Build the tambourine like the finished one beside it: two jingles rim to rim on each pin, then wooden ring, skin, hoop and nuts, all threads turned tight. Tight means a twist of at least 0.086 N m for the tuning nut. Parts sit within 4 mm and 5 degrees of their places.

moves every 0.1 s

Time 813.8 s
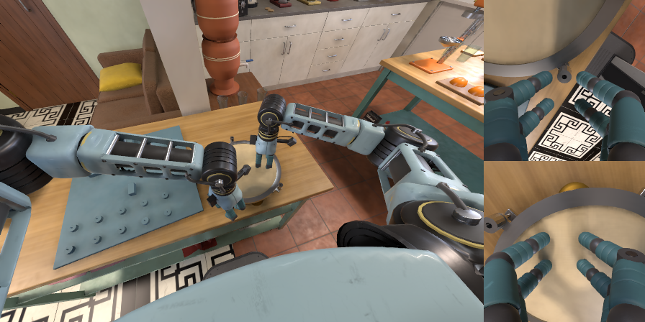C554 R522620339500600500489500401031t519476631i519523631m481523631r481477631e592570309 L491617295499600500578501437026t518521631i519479631m481480631r481521631e418542285 E482554

L510500495500428500500
Rt500499500 L511500497500428500500
Rt500500501 L511500499500428500500e511499504
L511500501500428500500e509497503
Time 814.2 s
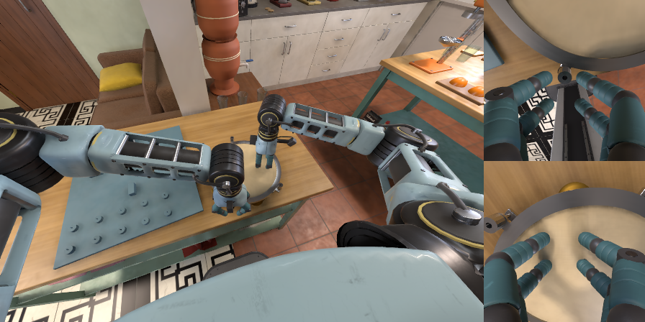C554 R522621339500600500488500401030t519477631i519523631m481523631r481476631e592570309 L494618294499600499599501513026t518521631i519479631m481479631r481521631e421543286 E482554

L510500503500428500500
Rt500499500 L509500505501429500500
L508499507501429500500
L506500508500429500500
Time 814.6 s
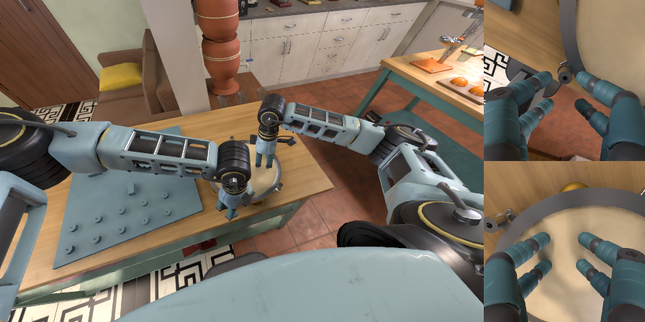C554 R522620339500600500489500401030t519477631i519523631m481522631r481476631e592570309 L497617296500600500560500580026t518521631i519479631m481479631r481521631e424541287 E482554

L504500510500428500500
L502500510500428500500
Rm500499500r500501500 L500500511500428500500
L498500510500428500500
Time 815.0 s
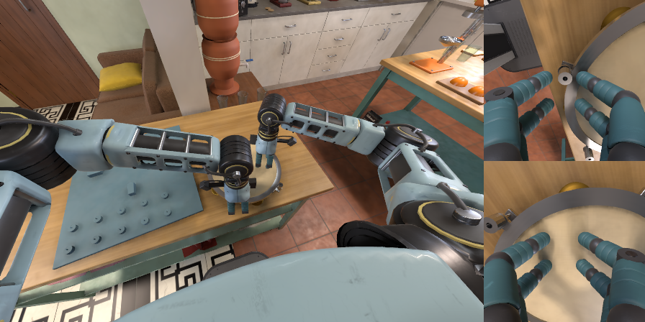C554 R522620339500600500489500401030t519477631i519523631m481522631r481477631e592570309 L498617299500600499484501599026t518521631i519479631m481479631r481521631e426541287 E482554

L496500510501428500500
L494500509501429500500
L492500508500429500500
L490500506500429500500
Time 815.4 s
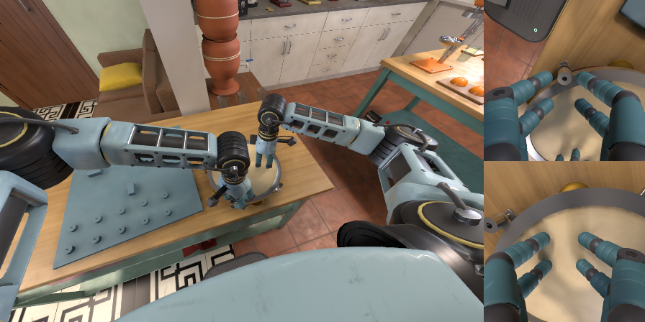C554 R522620339500600500488500401030t519477631i519523631m481522631r481477631e592570309 L497617303500600500418500557026t518521631i519479631m481479631r481521631e425541287 E482554

Ri500500501m500499500 L490499504500437500500
Rm500500501 L493499502500457500500
Rm500500501
Rm500501500
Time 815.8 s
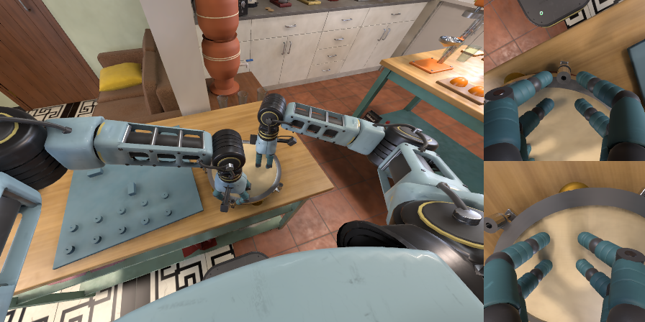C554 R522620339500600500488500401030t519477631i519523631m481522631r481477631e592570309 L494617304500600500401500514026t518521631i519479631m481479631r481521631e423540286 E482554

Rm500501500
hold
Rt500500501i500501500 Lt500496499i500503500m500503500r500497500
Rm500501500 L500502499t500494499i500504500m500504500r500496500
Rr500499500 L501505500t500495500m500504500
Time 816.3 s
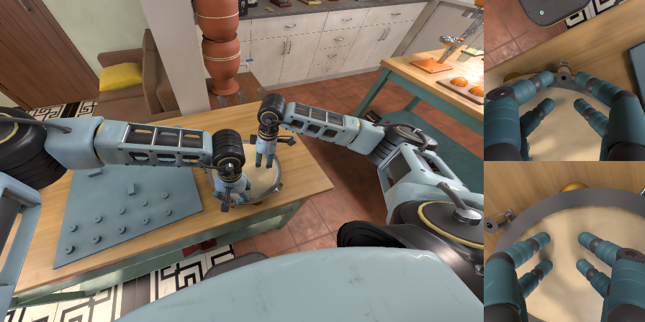C554 R522620339500600500488500401030t519477631i519523631m481523631r481477631e592570309 L494617303500600500401500513021t518518631i519481631m481481631r481519631e423540286 E482554

Rm500501500 L501505500t500496500i500504500m500504500r500496500
L501503500500501500500t500496500i500504500m500504500r500496500
L501501499500506500500t501500500i500504500m500504500r500496500
Rt500499500 L502500499500512500500t500499500i500501500m500501500r500499500
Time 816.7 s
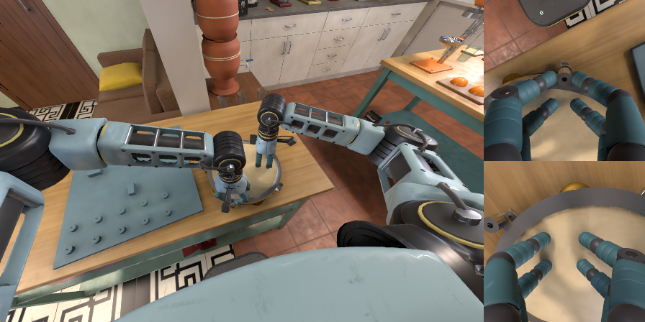C554 R522620339500600501488501401030t519477631i519523631m481523631r481477631e592570309 L495618304500600500401500515014t518514631i519485631m481486631r481515631e424541286 E482554

L505500498500528500500t500493497i500509496m500509496r500491496
L507500496500546500500t500486494i500518492m500518492r500483492
Ri500500501 L508500494500561499500t500484492i500522489m500521489r500479489e507500502
Rr500501500 L508500492500568499500r500485492
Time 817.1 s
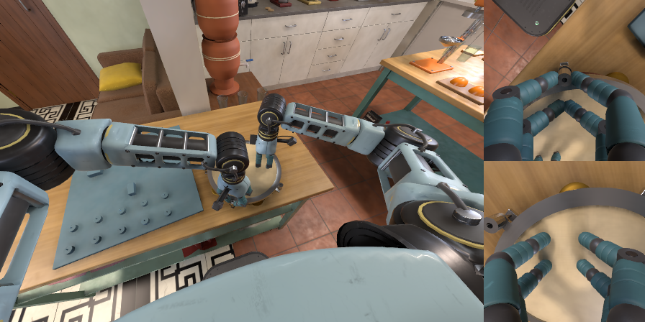C554 R522620339500600500488500401030t519477631i519523631m481523631r481477631e592570309 L497618303500600500416500555009t519513630i519487630m481495627r481506627e425542287 E482554

L507500491500571500500t500486494m500513493r500487493
Rm500501501 L506500489501572500500
L504500488500572500500
L501500488500572500500
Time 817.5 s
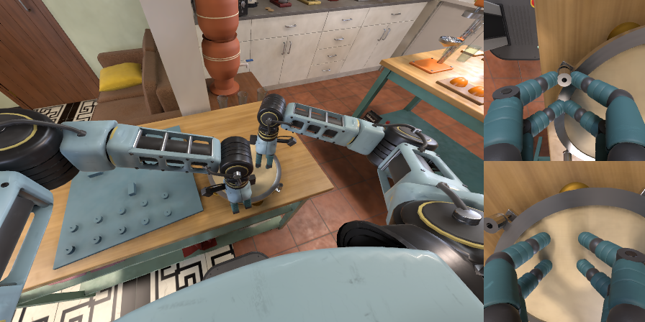C554 R522620339500600500488500401030t519477631i519523631m481523631r481477631e592570309 L499619300500600500481500598009t519512630i519487630m481495627r481506627e426542287 E482554

L499500488500572500500
L496500489500572500500
L494500489500572500500
L492500491500572500500
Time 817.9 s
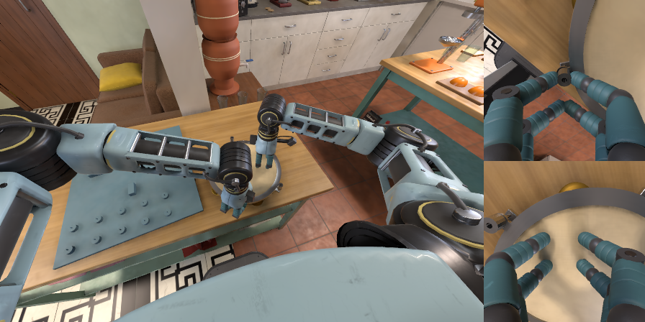C554 R522620339500600500488500401030t519477631i519523631m481523631r481477631e592570309 L498619296500600500558500582009t519512630i519487630m481495627r481506627e425542287 E482554

L491500492500572500500
Rm500502500 L490500494500571500500
L489500497500571500500
L488500499500572500500i501520491m500512494r500488494
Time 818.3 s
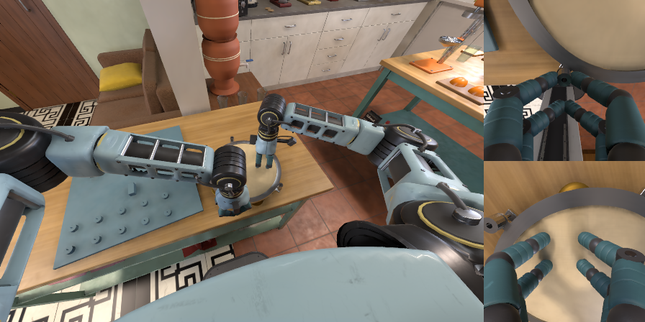C554 R522620339500600500488500401030t519477631i519523631m481523631r481477631e592570309 L495619294500600500599500516009t519512630i519487630m481495627r481506627e422543286 E482554

L488500501500572500500
L489500503500572500500e493497497
L490500506500572500500
L491500507500572500500
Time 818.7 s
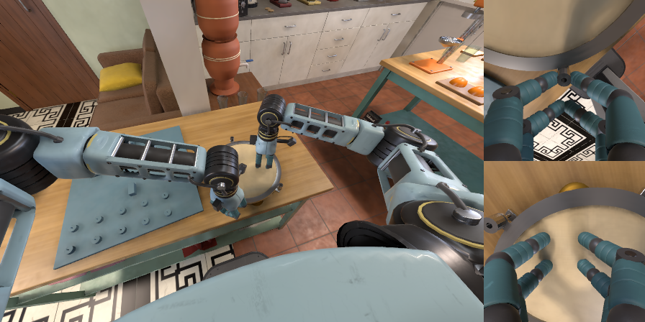C554 R522621339500600500488500401030t519477631i519523631m481524631r481477631e592570309 L491619295500600500580500439009t519512630i519487630m481495627r481506627e419542285 E482554

Ri500501500 L493500509500572500500
L495500510500572500500t499488495i501519491m500511494
L498500511500572500500
Rr500499500 L500500511500572500500
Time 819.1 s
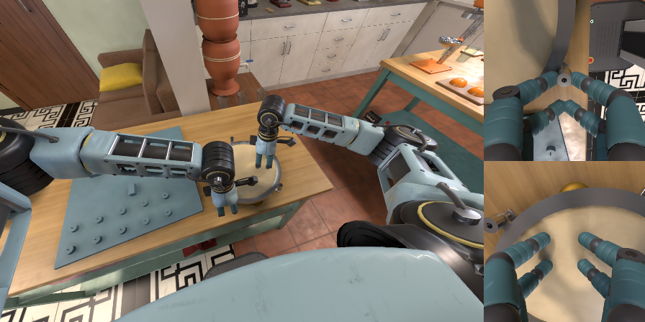C554 R522621339500600500488500401030t519477631i519523631m481524631r481478631e592570309 L490619298500600500511500401009t518512630i519487630m481495627r481506627e418543285 E482554

Rm500500501 L502500511500572500500
L504500510500572500500
L506500509500572500500
L508500508501571500500
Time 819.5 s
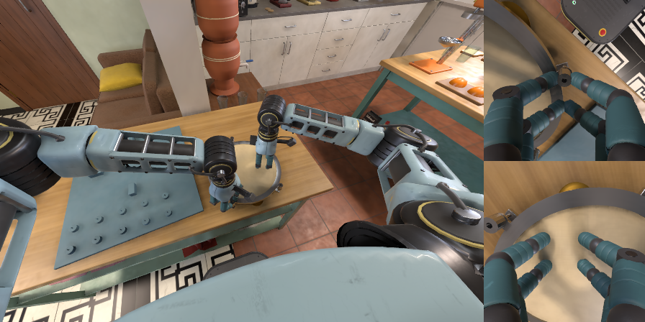C554 R522621339500600500488500401030t519477631i519523631m481524631r481477631e592570309 L491619302500600500436500423009t518512630i519487630m481495627r481506627e419544285 E482554

L507500505501554500500
Rm500499500 L504500503501532500500i501519491r500489495
hold
hold
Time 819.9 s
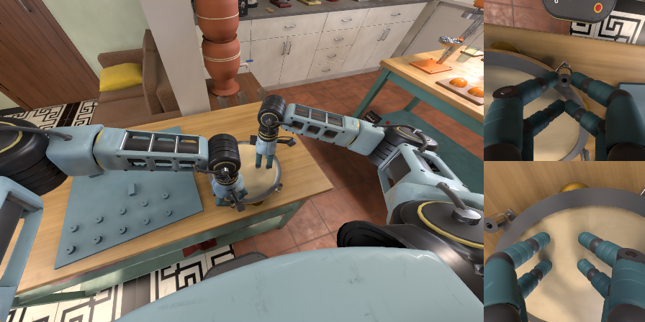C554 R522621339500600500489500401030t519477631i519523631m481524631r481477631e592570309 L492620303500600500409500459009t518512630i519487630m481495627r481506627e421544286 E482554

L500500500500501500500t500491497i501514494m500506497r500494497
Ri500501501 Lt500496499i501507497m500499500r500501500
Li501507497
Lt500497499i501504499
L500500499500498500500t500499500i500501500m500501500r500499500
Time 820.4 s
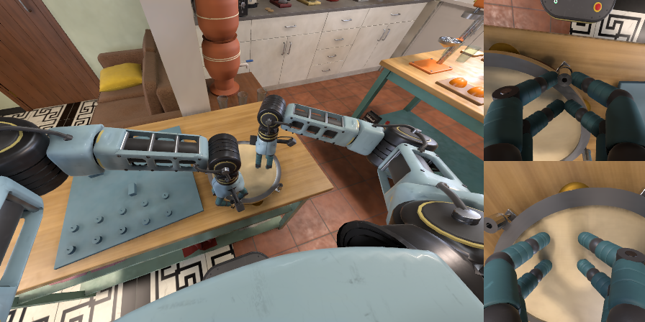C554 R522621339500600500488500401030t519477631i519523631m481523631r481477631e592570309 L492619303500600500408500461011t518513631i519487630m481493628r481508628e421544286 E482554

L499498499500495500500t500501500i500499500m500499500r500501500
L498497499500489500500t500503500i500497500m500497500r500503500
L497496498500478500500t500506500i500494500m500492501r500507501
L495497495500461500500t500507500i500493500m500490502r500509502e497493498
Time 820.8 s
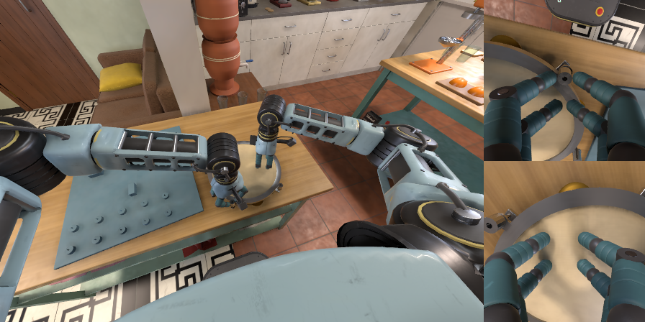C554 R522621339500600500488500401030t519477631i519523631m481524631r481477631e592570309 L492619303500600500415500447020t518518631i519482630m481489628r481512628e420544286 E482554

L493499493500445500500t500504500i500496500m500491502r500509502e494493497
L493500491500435500500m500493502r500507502
Rm500498500 L494500490500430500500
L497500489500429500500m500497501r500503501
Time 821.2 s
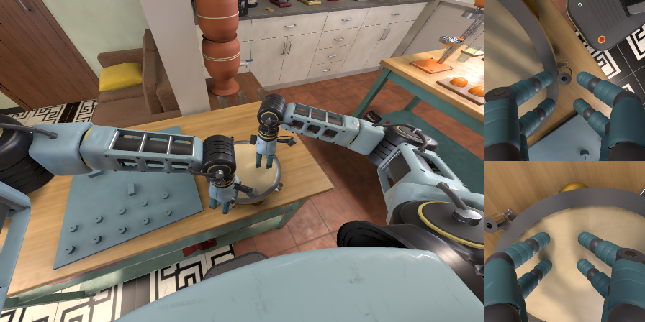C554 R522620339500600500488500401030t519477631i519523631m481523631r481477631e592570309 L490618301500600500461500408025t518521631i519479631m481481630r481519630e418541285 E482554

L499500488500428500500i500500501
L501500488500428500500
L503500489500428500500m500499500
L505500490500429500500
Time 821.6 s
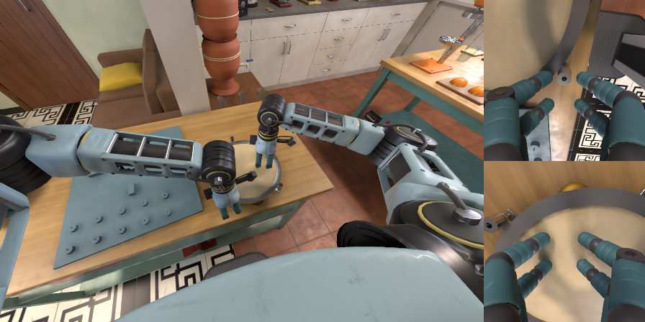C554 R522620339500600500488500401030t519477631i519523631m481523631r481477631e592570309 L490618297499600500548500412026t518521631i519479631m481480631r481520631e418541285 E482554

Rt500501500 L507500491500429500500
L509500492500429500500e508498503
L510500494500428500500e508497503
L511499496500428500500
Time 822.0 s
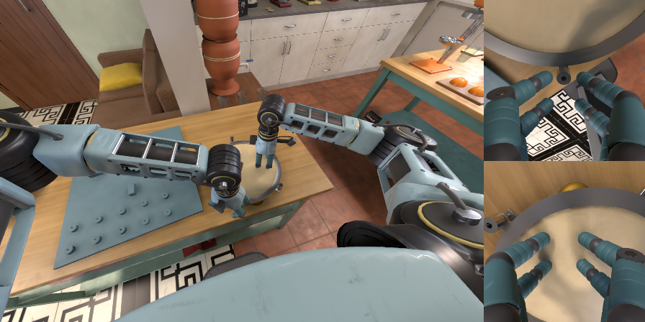C554 R522620339500600500488500401030t519477631i519523631m481523631r481477631e592570309 L493618294499600500596501473026t518521631i519479631m481479631r481521631e420541285 E482554

L511500499500428500500
L511500501500429500500
L510500503500428500500
L509500505500428500500
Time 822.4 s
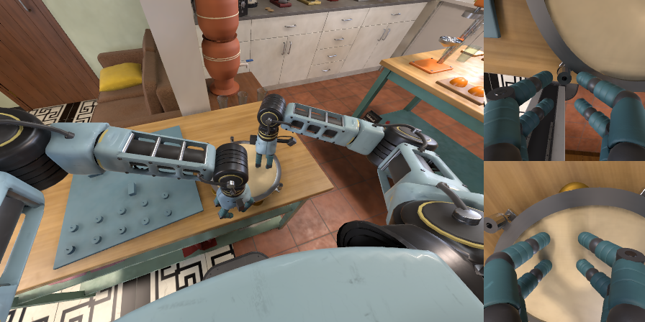C554 R522620339500600500488500401030t519477631i519523631m481523631r481477631e592570309 L496618295500600499591501542026t518521631i519479631m481479631r481521631e424541286 E482554

Rm500500501 L508499507500428500500
L506499509500429500500
Ri500502500 L505500510501429500500e505496501
L503500510501429500500
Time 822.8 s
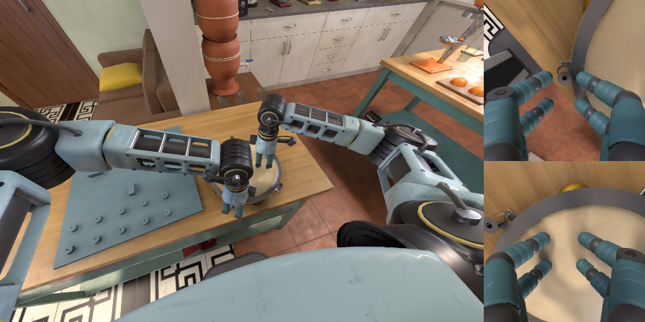C554 R522620339500600500488500401030t519477631i519523631m481522631r481477631e592570309 L499618298500600499524501597026t518521631i519479631m481479631r481521631e426541287 E482554

L500500511501428500500
L497500511500428500500
L495500510500428500500
Rm500501500 L493500509500429500500
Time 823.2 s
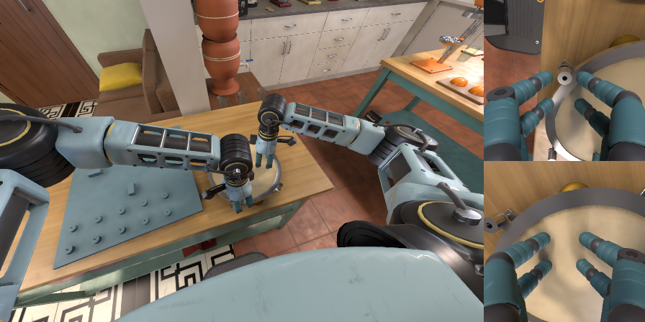C554 R522620339499600500489500401031t519477631i519524631m481522631r481477631e592570309 L498618301500600500446500584026t518521631i519479631m481479631r481521631e427540287 E482554

L492499507500429500500
Ri500500501 L490499506500429500500
L490500504500437500500
L493500502500457500500
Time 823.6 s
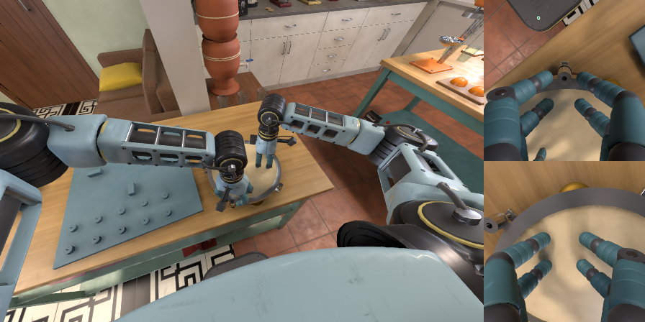C554 R522620339500600500488500401031t519477631i519524631m481523631r481477631e592570309 L495618303500600500403500525026t518521631i519479631m481479631r481521631e425539286 E482554

Ri500499500
hold
hold
hold
L500502499t500497500i500505499m500503500r500497500
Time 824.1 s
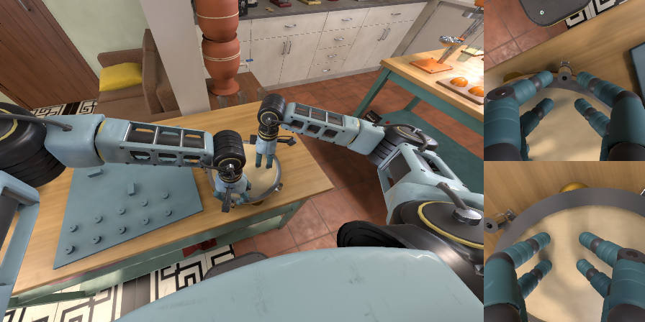C554 R522620339500600500488500401031t519477631i519524631m481523631r481477631e592570309 L495618304500600500401500513026t518521631i519479631m481479631r481521631e424539286 E482554

Ri500498501m500501501 L500503499t500496500i500506499m500504500r500495500
Rt500500501 Lt500496500i500506500m500504500
Rm500502501 L501502499500502500500t500496500i500505500m500504500r500495500
L501501499500507500500t500496500i500504500m500504500r500495500
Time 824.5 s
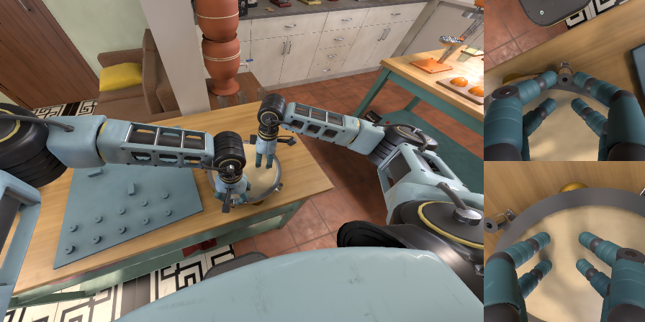C554 R522620339500600500488500401030t519477631i519524632m481522631r481477631e592570309 L495618303500600500401500513015t518516631i519485631m481483631r481516631e424539286 E482554

Ri500498500m500502500 L502500499500515500500t500496500m500504500
L505500498500532500500t500496499i500507498m500506498r500494498
L507500496500550500500t500489495i500519491m500517492r500484492
L509500494500563500500t500483491i500528484m500524486r500476486
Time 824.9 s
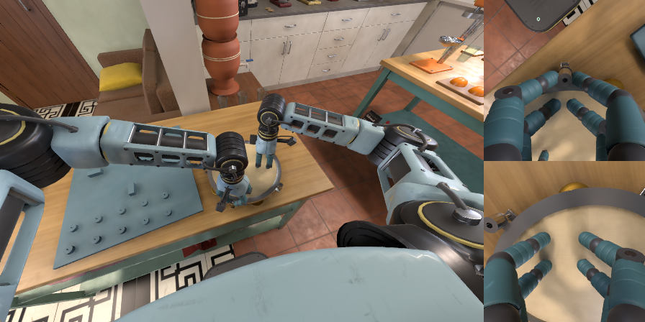C554 R522620339500600500488500401030t519477632i519524632m481524631r481477631e592570309 L496619303500600500409500542010t518514631i519487631m481491629r481508629e425540287 E482554

Rt500500499 L508500492500569500500t500486493i500524487m500517491r500483490
Ri500498499 L507500491500571499500t500486494i500523489r500486493e504500501
L505500489500572499500m500513494
L503499489500572500500t500485494i500523488m500514493
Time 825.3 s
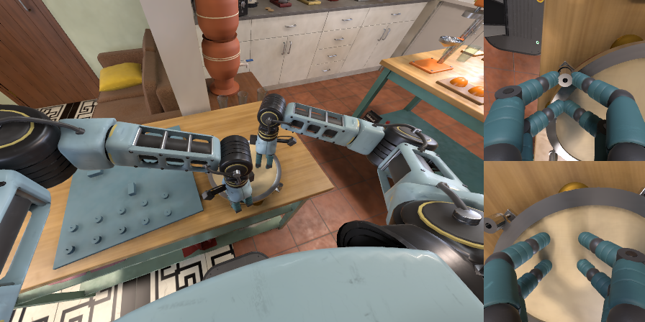C554 R522620339500600500488500401030t519477631i519523631m481523631r481477631e592570309 L499619300500600500465501594009t518513630i519488631m481494627r481505627e427541287 E482554

Ri500498500 L501500488500572500500
L499500488500572500500
L496500489500572500500t500487494i500522489m500512493r500487493
L494500490500572500500t500487495i500521490m500512494r500488494
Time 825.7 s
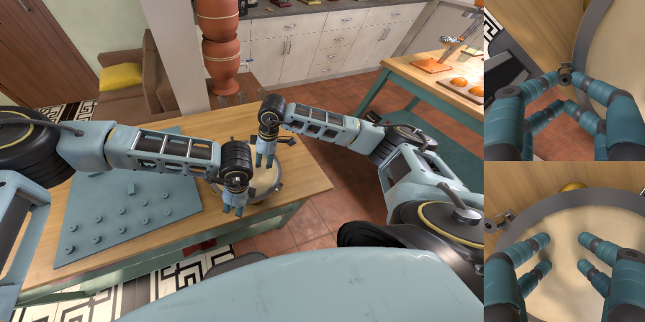C554 R522620339500600500488500401030t519477631i519523631m481523631r481477631e592570309 L498619297500600499543501590009t519513630i519488631m481494627r481505628e426541287 E482554

Rt500500501r500500501 L493500491500572500500t500488495i500520490m500511495r500489494
L491500493500572500500
Rm500500501 L490500495500572500500i500520491r500489495
L489500497500572500500m500510495r500490495
